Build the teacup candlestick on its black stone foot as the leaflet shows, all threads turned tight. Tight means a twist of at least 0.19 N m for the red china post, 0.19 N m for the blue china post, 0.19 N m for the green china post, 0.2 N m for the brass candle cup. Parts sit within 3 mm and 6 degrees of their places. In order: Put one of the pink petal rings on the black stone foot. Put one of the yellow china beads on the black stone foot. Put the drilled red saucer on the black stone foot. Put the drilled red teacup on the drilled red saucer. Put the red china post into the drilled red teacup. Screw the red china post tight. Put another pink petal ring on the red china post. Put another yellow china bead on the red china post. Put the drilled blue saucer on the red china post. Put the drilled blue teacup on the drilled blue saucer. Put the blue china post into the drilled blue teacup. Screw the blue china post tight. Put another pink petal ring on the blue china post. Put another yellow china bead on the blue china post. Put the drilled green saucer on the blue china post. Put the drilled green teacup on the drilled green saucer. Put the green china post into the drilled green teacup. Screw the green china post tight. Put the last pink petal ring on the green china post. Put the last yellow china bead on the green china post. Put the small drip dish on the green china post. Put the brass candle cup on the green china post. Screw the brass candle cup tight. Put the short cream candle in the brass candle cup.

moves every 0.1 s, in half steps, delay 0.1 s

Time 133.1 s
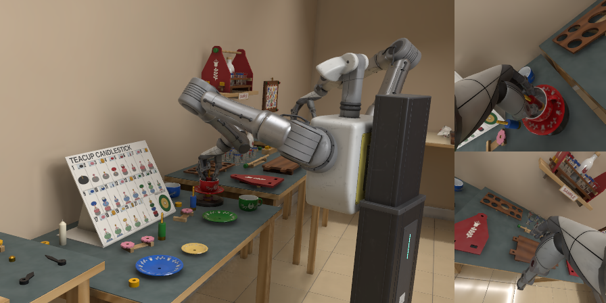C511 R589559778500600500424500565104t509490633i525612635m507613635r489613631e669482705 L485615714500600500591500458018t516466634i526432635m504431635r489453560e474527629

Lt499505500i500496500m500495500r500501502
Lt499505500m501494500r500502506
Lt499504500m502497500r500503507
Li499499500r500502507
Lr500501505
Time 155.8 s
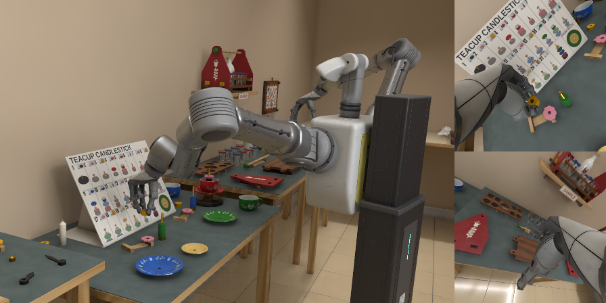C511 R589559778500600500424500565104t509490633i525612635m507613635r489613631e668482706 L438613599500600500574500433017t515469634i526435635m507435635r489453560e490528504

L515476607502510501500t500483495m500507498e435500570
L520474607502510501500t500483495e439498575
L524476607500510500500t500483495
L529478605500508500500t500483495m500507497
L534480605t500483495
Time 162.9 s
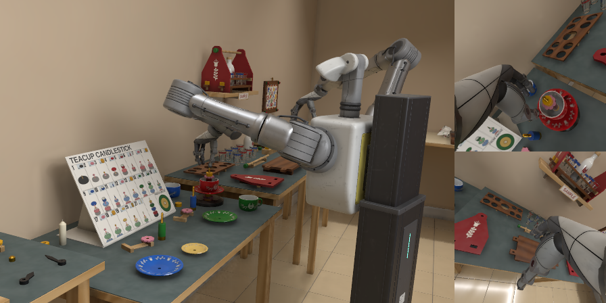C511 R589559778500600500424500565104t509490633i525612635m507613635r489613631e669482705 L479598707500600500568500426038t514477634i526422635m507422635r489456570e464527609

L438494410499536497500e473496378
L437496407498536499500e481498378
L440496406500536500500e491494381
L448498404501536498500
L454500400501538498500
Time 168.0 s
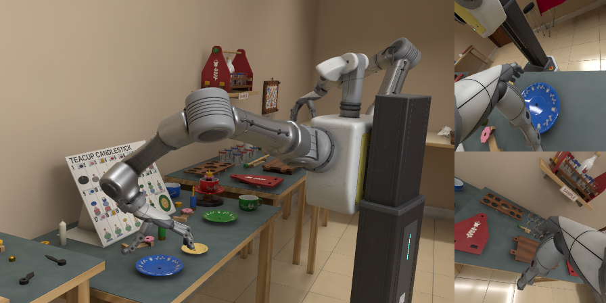C511 R589559778500600500424500565104t509490633i525612635m507613635r489613631e669482706 L455629547500600500405500468103t506538617i525358612m507359614r488365613e488528506

L503508499501500498500i500505505m500505505r500500502
L503520499499500497500
L502530501499500497500t500501499i500503502m500501501
L500534500499500497500t500496502i500502500m500501500
L501532498499500497500t500500499i500500501m500501501
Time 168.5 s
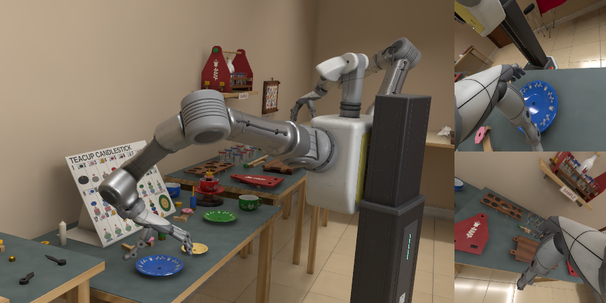C511 R589559778500600500424500565104t509490633i525612635m507613635r489613631e669482706 L455634547502600499405501468103t506536617i525363616m506362617r488363614e485529507

L503528499499500497500t500498501i500500501m500501501
L503516499t500501499i500501502m500501501e486502515
hold
L500498500
hold
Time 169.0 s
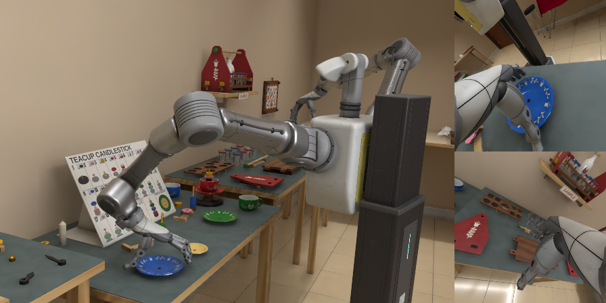C511 R589559778500600500424500565104t509490633i525612635m507613635r489613631e669482706 L455639547503600499405503468103t506534618i525364618m506363618r488363614e481531511

Lt500499501i500501501m500501501r500501501
Lt500497505i500505504m500504504r500504504
Lt500495506i500505505m500505505r500505504
Lt500495505i500505504m500505504r500505504
Lt501495503i500505504m500506504r500505504
Li500506504m500505504r500505504
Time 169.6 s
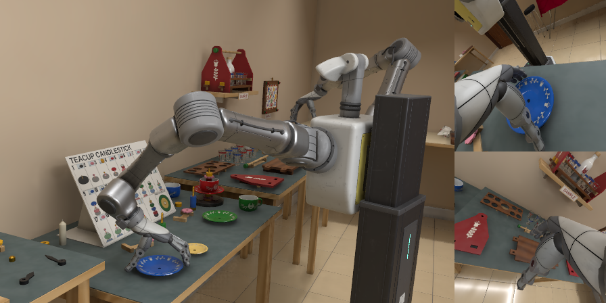C511 R589559778500600500424500565104t509490633i525612635m507613635r489613631e669482706 L455639547503600499405503468103t507528625i525370623m506369623r489368619e481531511

Li500505504m500505504r500505504
Li500505504m500499500r500505504
Lt500499500i500505503r500505504
Lt500499500i500506504m500498498r500505503
Lt500497500i500501500r500506503
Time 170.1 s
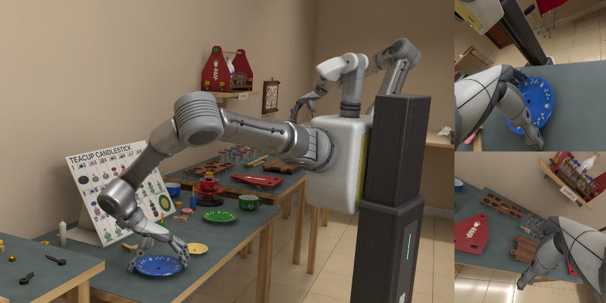C511 R589559778500600500424500565104t509490633i525612635m507613635r489613631e669482706 L455639547503600499405503468103t507524626i525377629m506371625r489376625e481531511

Lt501496501r500505503
Lt501495501r500504503
Lt500499500i500500501r500499500
Lt499491503i500506503m500503501r500500499
Lt499480506i499513504m500507502
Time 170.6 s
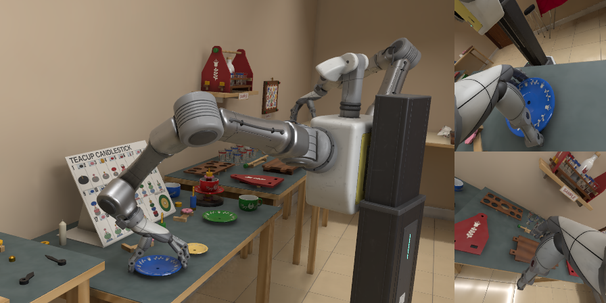C511 R589559778500600500424500565104t509490633i525612635m507613635r489613631e669482706 L455639547503600499405503468103t508521627i525377629m506371625r489379628e481531511

Lt499468507i499518505m500509503r500504501
Lt499470506m500507502r500506502
Lt499470505i499519505m500507502
Lt499471505r501507502
Lt499471505
L503498499t499471505
L504490502t499471505
L504478506500498500500t499471505i498519505
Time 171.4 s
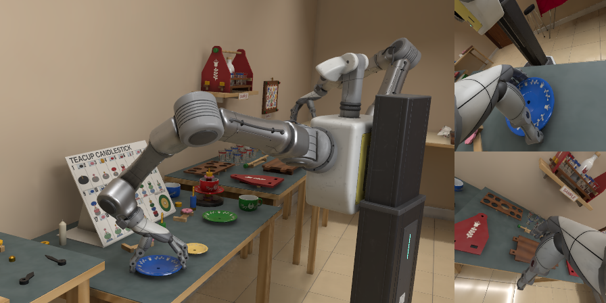C511 R589559778500600500424500565104t509490633i525612635m507613635r489613631e669482706 L455639547503600499405502468103t508517628i526380630m506376627r489379627e481531511

L509468522500492500500t499471505
L517464542500486500500t498471505
L524458566500480500500t498471505
L530452583501474498500t498471505
L533450593501470498500t498471505
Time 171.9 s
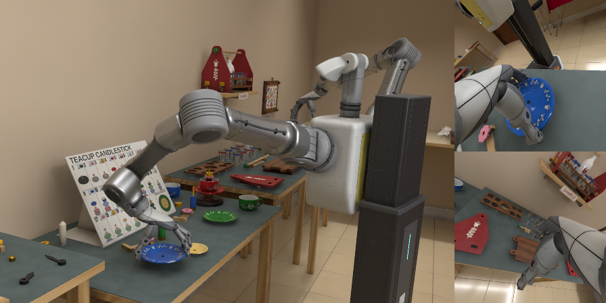C511 R589559778500600500424500565104t509490633i525612635m507613635r489613631e669482706 L458632556503600498409502459103t508517629i526380630m506376627r489379627e485529508

L534450596501470498500t498471505
L534452596501470498500t498472504r500507502
L534452596503470499500t498472504m501506501
L533454598503474499500t498472505
L530454599503478499500t498472504i497519505
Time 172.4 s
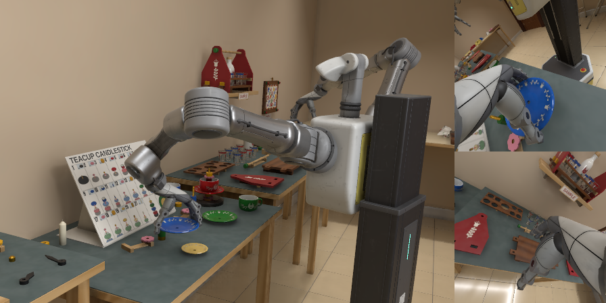C511 R589559778500600500424500565104t509490633i525612635m507613635r489613631e669482706 L466620581504600499423502436103t508516629i526380630m506376627r488379627e486527508

L528456600502480501500t498472504r501508502
L527460601502484501500t498472504
L526462603503490499500t498473504e457492552
L523464604t498473504e452490563
L520468607503502499500t498473504e446488578
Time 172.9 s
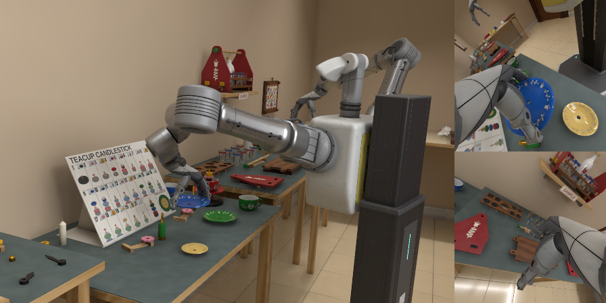C511 R589559778500600500424500565104t509490633i525612635m507613635r489613631e668482706 L474609607504600499434502425103t508516629i525380630m507376627r489379627e479526516

L517472607503508499500t497473504
L514476608503512499500t497473504
L511480609502514501500t497473504i498520505
L511482611502514501500t497473504r501508503e457494615
L511484611503510499500t497473504e465494612
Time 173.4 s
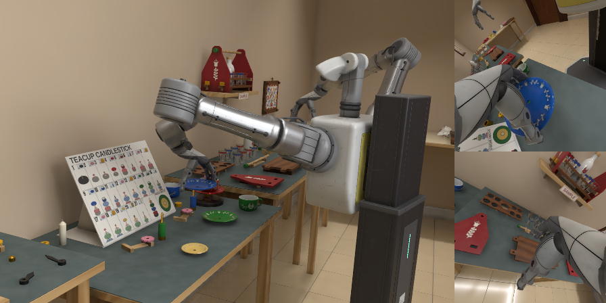C511 R589559778500600500424500565104t509490633i525612635m507613635r489613631e669482706 L478602635505600499429503430103t508516629i525380630m507376627r489379627e465523540

L513486610503506499500t497473504r501509503e472498612
L513488610t497474504r501510503e478502608
L511492609502500501500t497474504e486504607
L511494609502498501500t497474504e493504606
L512494607502494501500t497474504e498506605
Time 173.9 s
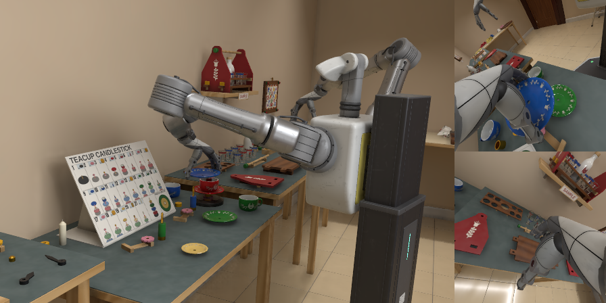C511 R589559778500600500424500565104t509490633i525612635m507613635r489613631e669482706 L481600665506600499425504434103t508516629i526380630m507376627r489379627e459523569

L512496607502492501500t497474504i497520505e504506601
L514498608502490501500t497474504e510508604
L513498610502490501500t497474504r501510503e515512602
L512500605503490499500t497474504e519514595
L509502597503490499500t497474504e522516590
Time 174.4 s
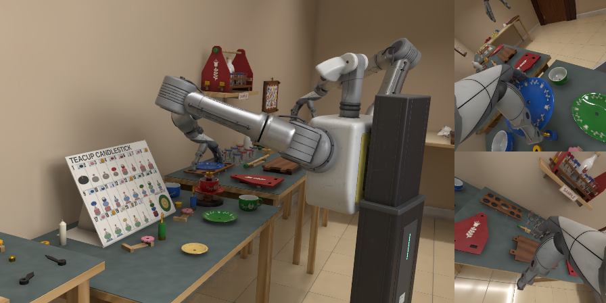C511 R589559778500600500424500565104t509490633i525612635m507613635r489613631e669482705 L484599694506600499429503429103t508516629i525380630m507376627r489379627e460524596

L506506575504492502500t497474504
L506508550t497474504
L502506523502496501500t496474504
L499500506502498501500t496474504r501511503
Lt496474504
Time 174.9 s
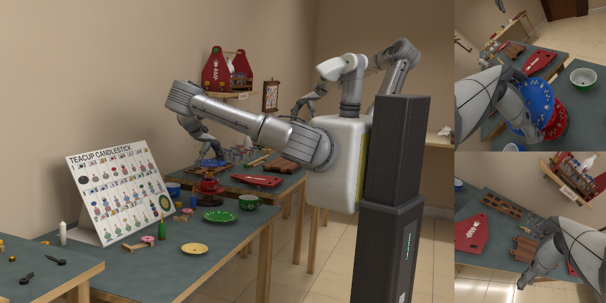C511 R589559778500600500424500565104t509490633i525612635m507613635r489613631e669482705 L486601712506600499434504425103t508516629i525380630m507376627r489379627e465527612

Lt496475504
Lt496475504
Lt496475504
L500498496t496475504
Lt496475504
L500498496t496475504
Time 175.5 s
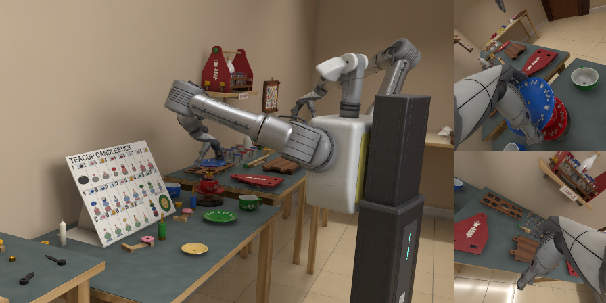C511 R589559778500600500424500565104t509490633i525612635m507613635r489613631e669482705 L486601712506600500434504425103t508517629i525380630m507376627r489379627e465527611

Lt496475504m500505501
Lt496475504
Lt496475504
L500498496t496475504
L498500495t496475504
L496502494t496475504
L498504495t496475504
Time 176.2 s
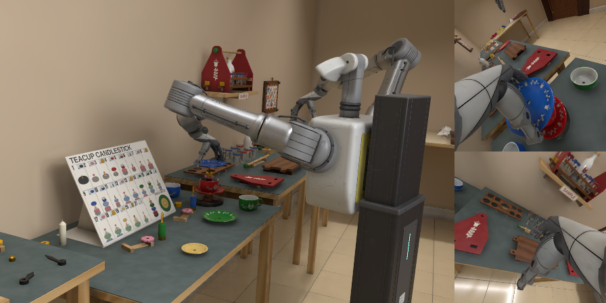C511 R589559778500600500424500565104t509490633i525612635m507613635r489613631e669482705 L486601712506600500434504425103t508517628i525380630m507376627r489380627e464527611

L500506496t496475504
L501508498t496475504
L501508498t495475504
L501498498t495475504
Lt495475504
